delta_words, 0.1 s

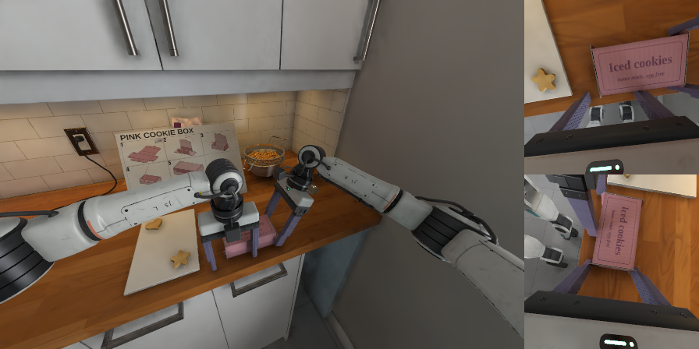R 32 436 386, -39 91 -15, -36 0 93, 93. L -75 438 290, -1 100 2, 94 0 34, 100. Base. Camera 458, 0 52 86, 100 0 0

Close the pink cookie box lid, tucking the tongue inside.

R right 0 tipaway 0 close 8 L left 2 away 5 tipnear 1 ccw 1 tipright 1 close 1 B500500500
